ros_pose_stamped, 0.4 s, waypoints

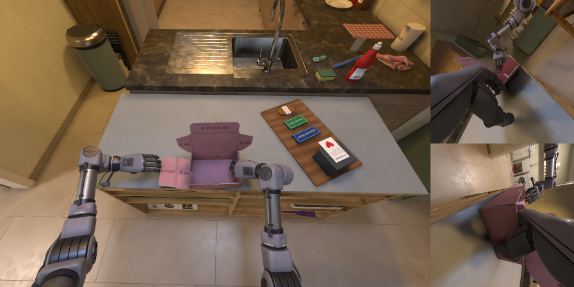R 554 -109 866, 64 9 -76, -15 99 -2, 5, tips 16 40 123, 22 60 125, 5 59 125, -12 58 121, -31 61 109. L 541 280 874, 25 -48 -84, 10 88 -47, 52, tips 15 -13 125, 24 -80 125, 5 -79 125, -14 -81 122, -35 -81 109. Base. Head 0 58. Camera 229 0 1597, 53 0 -85, 0 -100 0
right_pose: {position: {x: 0.5538, y: -0.1085, z: 0.8665}, orientation: {x: -0.075, y: 0.936, z: 0.019, w: 0.345}}
right_gripper: {position: 0.0048}
right_thumb: {thumb_x: 0.0160, thumb_y: 0.0398, thumb_z: 0.1229}
right_index: {index_x: 0.0216, index_y: 0.0603, index_z: 0.1249}
right_middle: {middle_x: 0.0050, middle_y: 0.0589, middle_z: 0.1252}
right_ring: {ring_x: -0.0117, ring_y: 0.0577, ring_z: 0.1214}
right_little: {little_x: -0.0309, little_y: 0.0608, little_z: 0.1089}
left_pose: {position: {x: 0.5409, y: 0.2799, z: 0.8737}, orientation: {x: 0.019, y: 0.959, z: -0.247, w: 0.136}}
left_gripper: {position: 0.0520}
left_thumb: {thumb_x: 0.0146, thumb_y: -0.0128, thumb_z: 0.1247}
left_index: {index_x: 0.0235, index_y: -0.0801, index_z: 0.1251}
left_middle: {middle_x: 0.0050, middle_y: -0.0794, middle_z: 0.1249}
left_ring: {ring_x: -0.0138, ring_y: -0.0812, ring_z: 0.1221}
left_little: {little_x: -0.0352, little_y: -0.0809, little_z: 0.1094}
base: {forward: 0.0000, left: 0.0000, turn_left: 0.000}
head: {pan: 0.000, tilt: 1.013}

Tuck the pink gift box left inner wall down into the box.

right_pose: {position: {x: 0.5527, y: -0.1082, z: 0.8644}, orientation: {x: -0.075, y: 0.936, z: 0.019, w: 0.344}}
right_gripper: {position: 0.0000}
right_thumb: {thumb_x: 0.0176, thumb_y: 0.0497, thumb_z: 0.1196}
right_index: {index_x: 0.0217, index_y: 0.0557, index_z: 0.1231}
right_middle: {middle_x: 0.0050, middle_y: 0.0553, middle_z: 0.1238}
right_ring: {ring_x: -0.0117, ring_y: 0.0568, ring_z: 0.1214}
right_little: {little_x: -0.0312, little_y: 0.0602, little_z: 0.1089}
left_pose: {position: {x: 0.5409, y: 0.2499, z: 0.9037}, orientation: {x: 0.025, y: 0.937, z: -0.324, w: 0.128}}
left_gripper: {position: 0.0530}
left_thumb: {thumb_x: 0.0147, thumb_y: -0.0126, thumb_z: 0.1247}
left_index: {index_x: 0.0236, index_y: -0.0811, index_z: 0.1251}
left_middle: {middle_x: 0.0050, middle_y: -0.0811, middle_z: 0.1252}
left_ring: {ring_x: -0.0139, ring_y: -0.0814, ring_z: 0.1221}
left_little: {little_x: -0.0351, little_y: -0.0811, little_z: 0.1093}
base: {forward: -0.0001, left: -0.0002, turn_left: 0.000}
